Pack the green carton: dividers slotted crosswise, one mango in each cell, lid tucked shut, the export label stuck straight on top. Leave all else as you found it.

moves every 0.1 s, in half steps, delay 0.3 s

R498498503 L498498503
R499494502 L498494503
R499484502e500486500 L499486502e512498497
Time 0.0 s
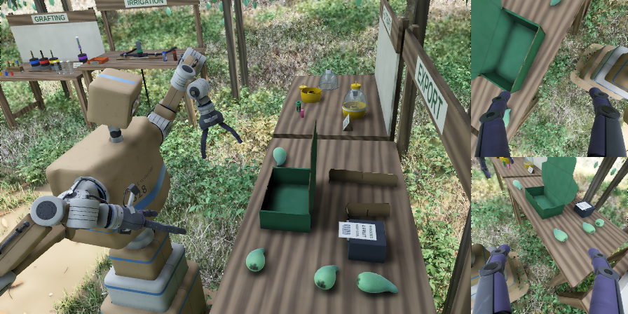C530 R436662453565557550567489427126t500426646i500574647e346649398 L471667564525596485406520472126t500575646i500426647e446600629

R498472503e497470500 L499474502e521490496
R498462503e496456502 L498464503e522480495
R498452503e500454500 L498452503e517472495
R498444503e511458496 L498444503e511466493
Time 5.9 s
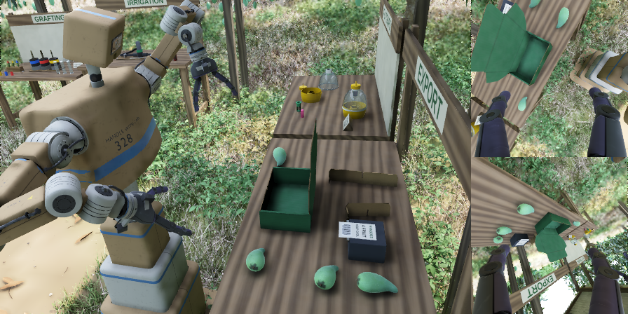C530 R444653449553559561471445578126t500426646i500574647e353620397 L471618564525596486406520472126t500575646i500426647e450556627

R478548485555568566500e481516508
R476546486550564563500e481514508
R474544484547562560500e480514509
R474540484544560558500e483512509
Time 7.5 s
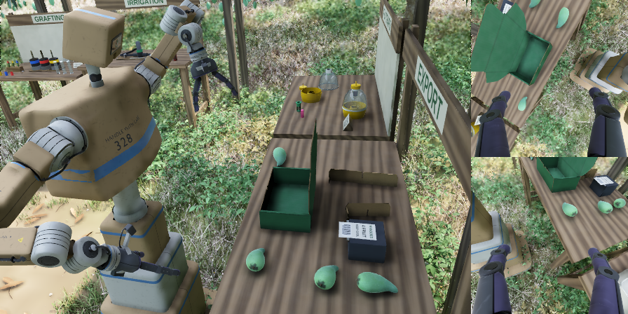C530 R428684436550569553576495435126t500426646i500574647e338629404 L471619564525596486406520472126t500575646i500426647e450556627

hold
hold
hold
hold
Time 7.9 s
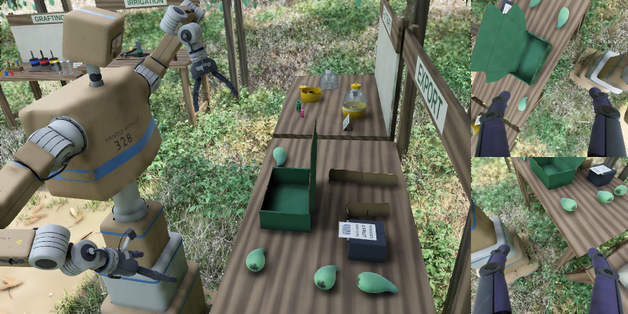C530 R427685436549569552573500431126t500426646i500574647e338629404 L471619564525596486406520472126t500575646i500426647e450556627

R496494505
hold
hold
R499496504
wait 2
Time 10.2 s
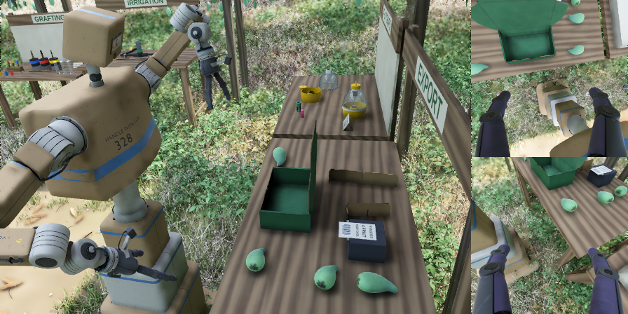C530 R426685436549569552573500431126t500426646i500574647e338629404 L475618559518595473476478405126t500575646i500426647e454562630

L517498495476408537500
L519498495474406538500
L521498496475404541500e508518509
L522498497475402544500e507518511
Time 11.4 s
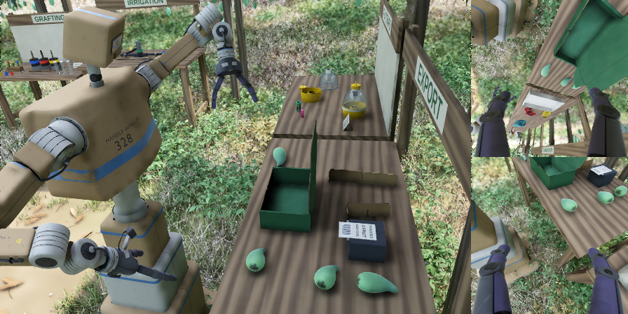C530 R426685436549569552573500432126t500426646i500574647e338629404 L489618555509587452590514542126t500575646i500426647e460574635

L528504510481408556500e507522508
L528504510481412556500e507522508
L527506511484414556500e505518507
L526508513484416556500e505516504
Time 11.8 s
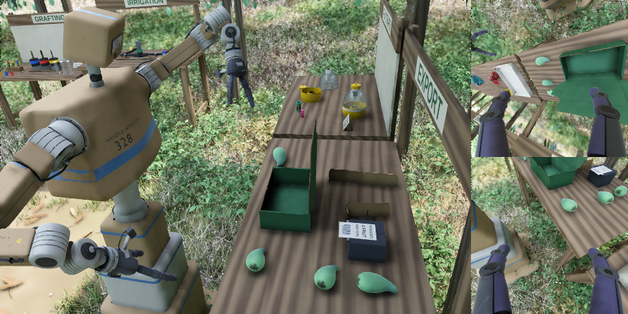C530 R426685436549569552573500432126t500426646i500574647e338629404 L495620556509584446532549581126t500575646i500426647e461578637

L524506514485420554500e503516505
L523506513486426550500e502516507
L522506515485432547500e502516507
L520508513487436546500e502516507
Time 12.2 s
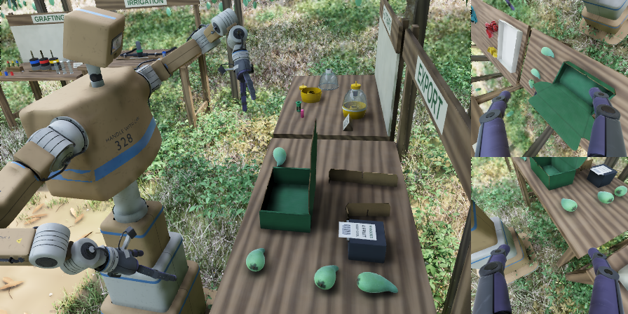C530 R426685436549569552573500431126t500426646i500574647e338629404 L501621558509581442462557573126t500575646i500426647e462582638

L518508512488440541500e503512502
L517506514489446540500e502512504
L514506514490452535500e502512504
L513504513491456531500e501512506
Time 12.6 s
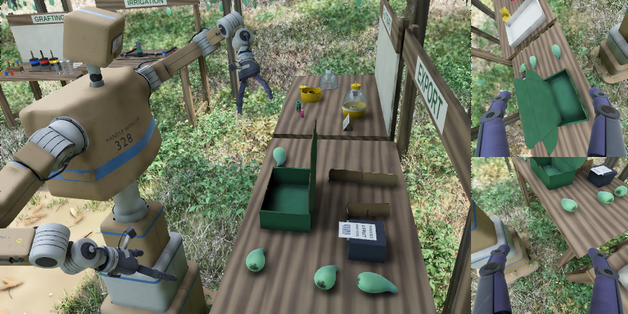C530 R426685436549569552573500432126t500426646i500574647e338629404 L506623560511578439418542539126t500575646i500426647e462585640

L511504509492462527500e500508503
L508504509494470523500
L507502508495476519500
L505502507496480515500
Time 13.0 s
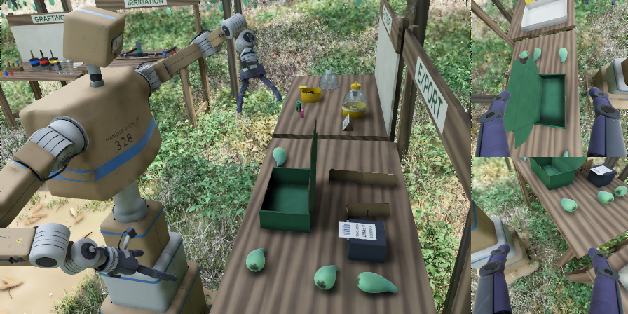C530 R426685436549569552573500431126t500426646i500574647e338629404 L509625562513577437403522508126t500575646i500426647e462587641

L503500505495486509500
L499498504498492506500
L498498503
hold
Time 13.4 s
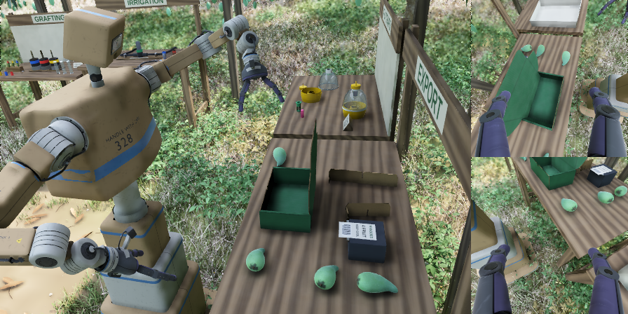C530 R426685436549569552573500432126t500426646i500574647e338629404 L511625563513576437401511493126t500575646i500426647e462588641

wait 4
L495496503
hold
hold
hold
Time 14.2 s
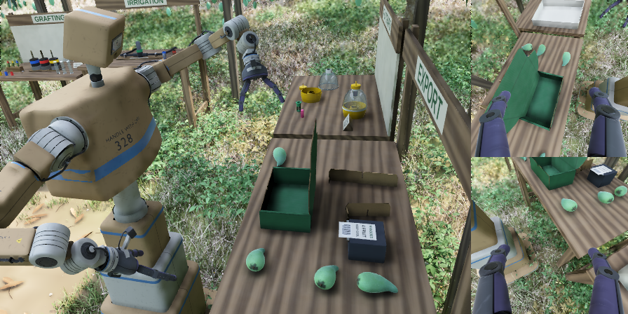C530 R426685436549570552573500432126t500426646i500574647e338629404 L511625563513576437401510492126t500575646i500426647e462588641

Rt500507500i500493500 Lt500493500i500507500
Rt500512500i500488500 Lt500488500i500512500
Rt500511500i500489500 Lt500489500i500512500
Rt500509499i500490499 Lt500491500i500511500
Rt500507500i500489500 Lt500493500i500511500
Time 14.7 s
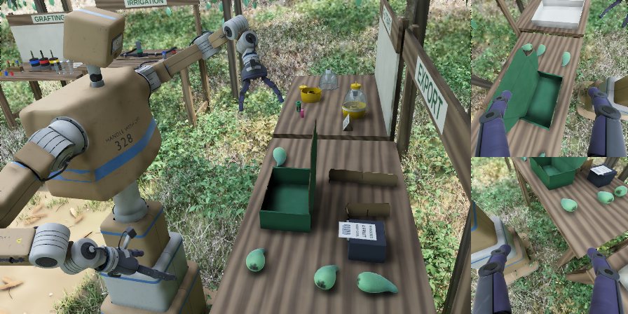C530 R426685436549569552573500432118t500432647i500567647e338629404 L510625564513576437401510492118t500568646i500433647e462588641

Rt500505500i500489500 Lt500495500i500511500
Rt500506500i500495500 Lt500495500i500511500
Rt500507500i500496500 Lt500494500i500511500
Rt500507500i500497500 Lt500493500i500511500
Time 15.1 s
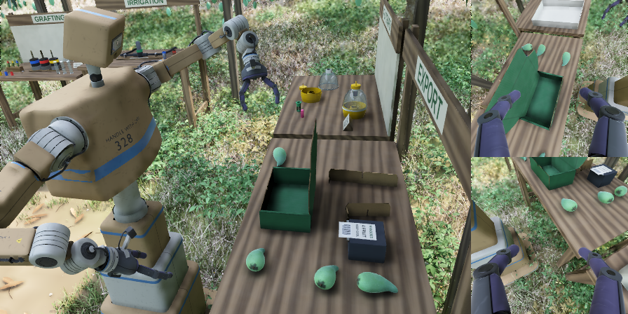C530 R426685436549569552573500432094t500443646i500553647e338629404 L510625564513576437401510492094t500557646i500447647e462588641

Rt500504501i500486500 Lt500492500i500511500
Rt500501500i500498500 Lt500492500i500512500
Rt500501500 Lt500492500i500512500
Lt500492500i500512500
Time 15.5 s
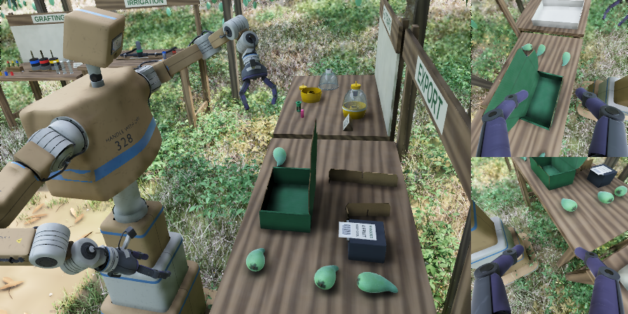C530 R426685436549570552573500432080t500450646i500547647e338629404 L510625564513576437401510492073t500549646i500459647e462588641

Lt500492500i500513500
Lt500489500i500506500
Lt500488500i500506500
Lt500487500
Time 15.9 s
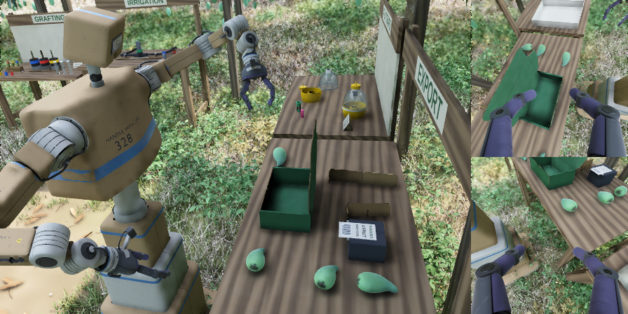C530 R426685436549569552573500432080t500451646i500548647e338629404 L510625564513576437401510492049t500539646i500473647e462588641

Lt500497499i500503499
Lt500491497i500515495
Lt500495500i500501500
Lt500491498i500510497
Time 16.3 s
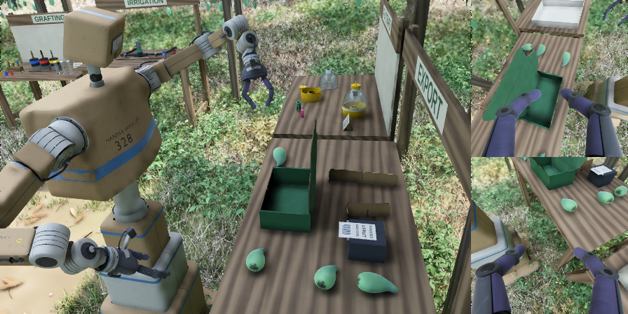C530 R426685436549570552573500432080t500451646i500548647e338629404 L510625564513576437401510492030t500526646i500479647e462588641

Lt500485496i500517493
Lt500500501i500495502
hold
Lt500508503i500486505
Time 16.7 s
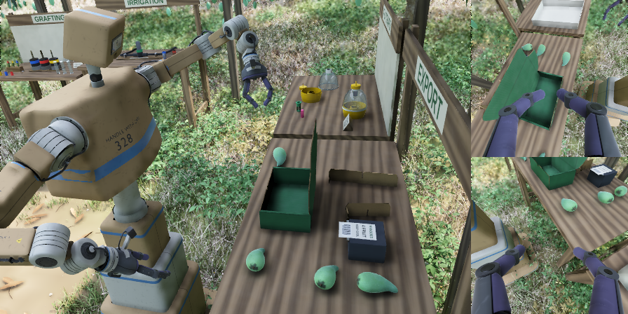C530 R426685436549569552573500432080t500451646i500548647e338629404 L510625564513576437401510492008t500516644i500491643e462588641

hold
hold
B500500499
Li500499500 B501504493
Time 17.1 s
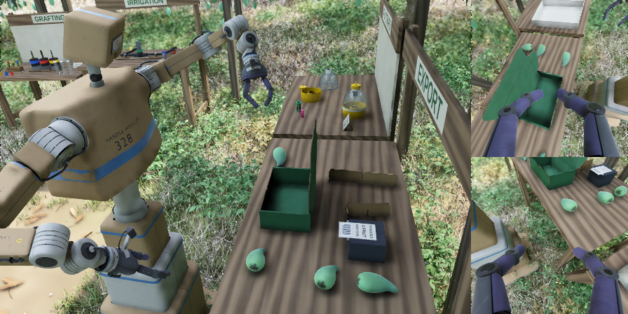C530 R426685436549569552573500432080t500451646i500548647e338629404 L510625564513576437401510492022t500520646i500481647e462588641

B503509481
B505515468
B507521456
B509527445
B511531436
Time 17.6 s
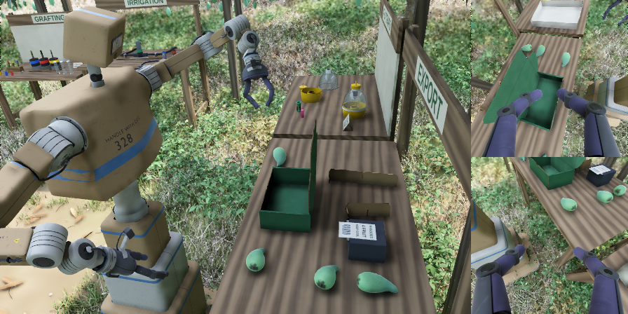C530 R424685437551569551570500429080t500451646i500548647e333629409 L512625561511576436401510496023t500520646i500480647e469588640

B513534428
B514536423
B514537420
B514538419
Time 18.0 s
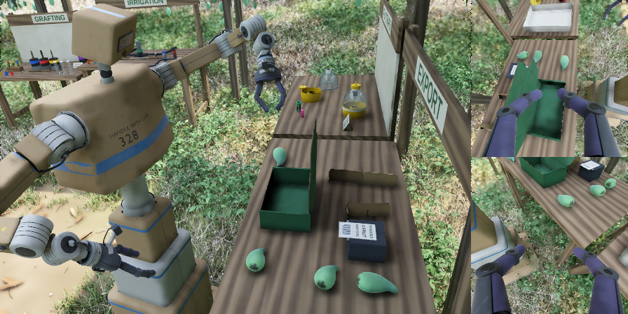C530 R414685441559569541558500418080t500451646i500548647e319629430 L522625549500576435401510512024t500520646i500480647e494588633

B514537423
L498496503 B513536426
B512533431
B510529439
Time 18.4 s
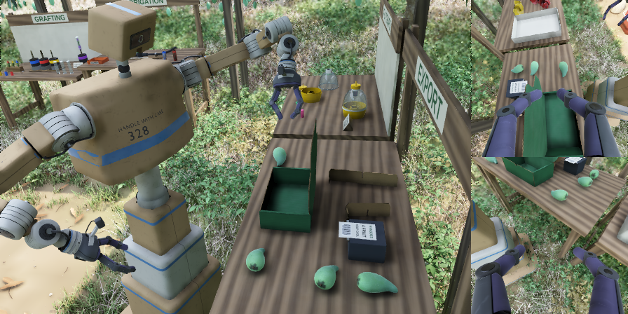C530 R402685448567569527538500407080t500451646i500548647e307629459 L531625529485576437406510534024t500520646i500480647e523588617

B509524448
B506518461
B504512474
R494498501 B502507486
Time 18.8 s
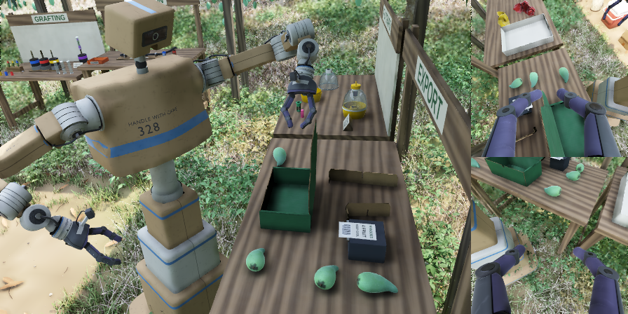C530 R393685456571570514519500402080t500451646i500548647e302630484 L536625511474576441415510551024t500520646i500480647e543588601

hold
hold
hold
hold
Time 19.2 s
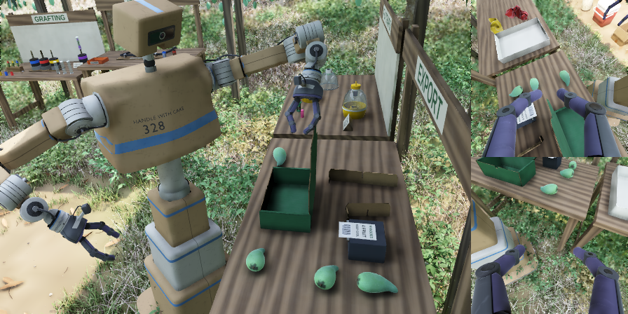C530 R390685459571570509513500401080t500451646i500548647e301630491 L536625505470576443418510557024t500520646i500480647e548588595

hold
L526506503499492502500
L553514504498482503500
L581526508496470505500
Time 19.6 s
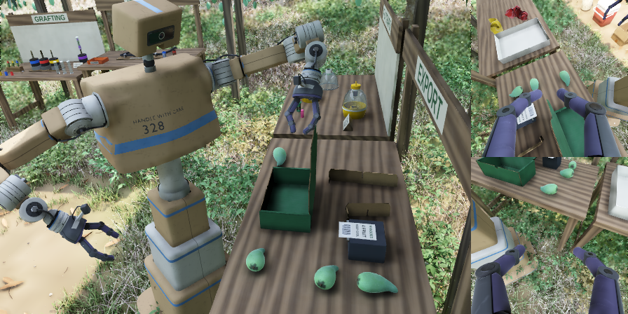C530 R390685459571569509513500401080t500451646i500548647e301629491 L536625505470576443418510557024t500520646i500480647e548588596

L597532510495464506500
L603540515496462505500
L602546520498460503500
L595550525499460502500
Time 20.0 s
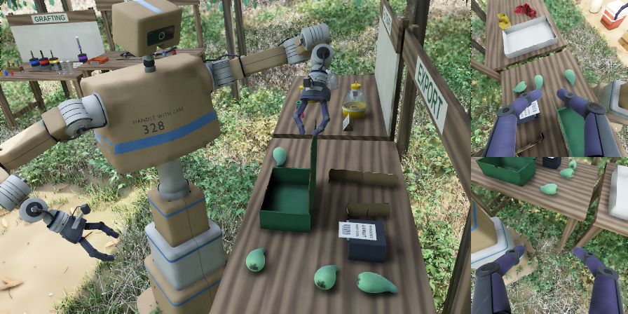C530 R390685459571569509513500401080t500451646i500548647e301629491 L548629505477575438411509544024t500520646i500480647e549592599

L592552529502460501500
L588556534503460500500
L584560536503460500500e501522518
L580560541504460501500e502520520
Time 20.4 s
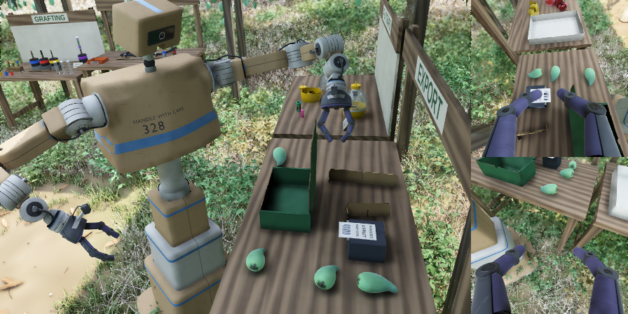C530 R390685459571570509513500401080t500451646i500548647e301629491 L569639509492573432402506518024t500520646i500480647e550598604

L576562545506460502500e502518514
L571564549506460502500
L564562551506460502500
L561562559506460502500
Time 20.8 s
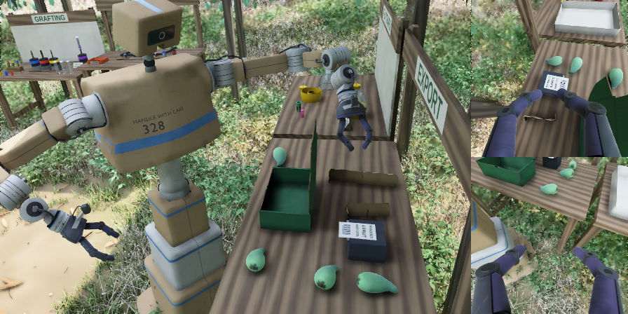C530 R390685459571570509513500401080t500451646i500548647e301630491 L587652516510576435401505490024t500520646i500480647e550603608

L554564564508460503500e501532508
L546564570509462505500e497544510
L538564574509462505500e496554512
L533562577508462506500e493558512
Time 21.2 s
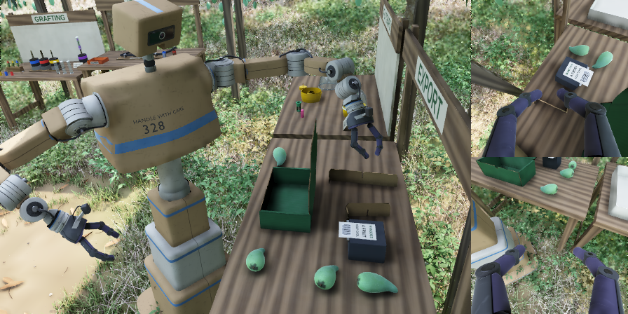C530 R390685459571570509513500401080t500451646i500548647e301629491 L601666528525579444407503463024t500520646i500480647e550608611

L526564582508462506500e490558515
L518564586509462507500e488556516
L514558585508462509500e486552514
L509554582507462511500e485550509
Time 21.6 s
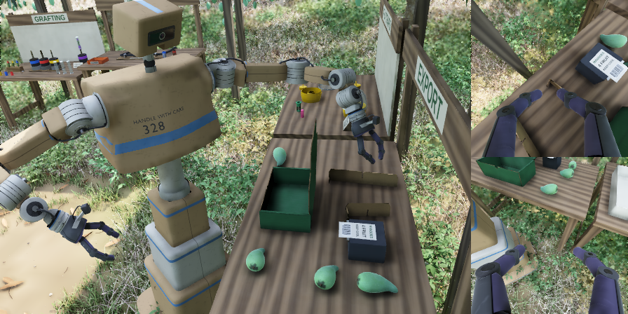C530 R390685459571570509513500401080t500451646i500548647e301629490 L609680543535583457420502440024t500520646i500480647e548619614

L507552577507462511500e486548502
L505546568507462511500e487542494
L503542561506462512500e488536486
L500536548506464512500e493528477
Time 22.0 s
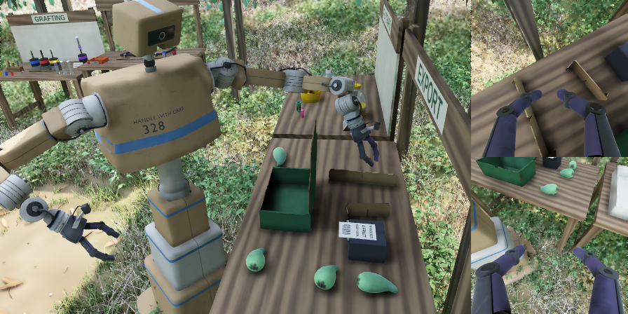C530 R390685459571570509513500401080t500451646i500548647e301629490 L612692561538588471439501421024t500520646i500480647e545629617

L500528536506466512500e495520471
L498518522504470511500e499512469
L498510509502478507500
L498502503502488504500
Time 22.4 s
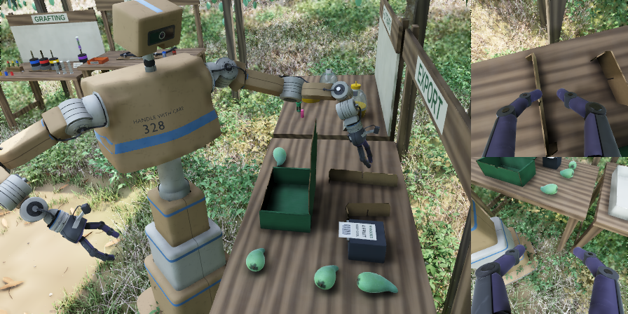C530 R390685459571570509513500401080t500451646i500548647e301629490 L613701573536592485461500408024t500520646i500480647e544635613

hold
hold
hold
hold
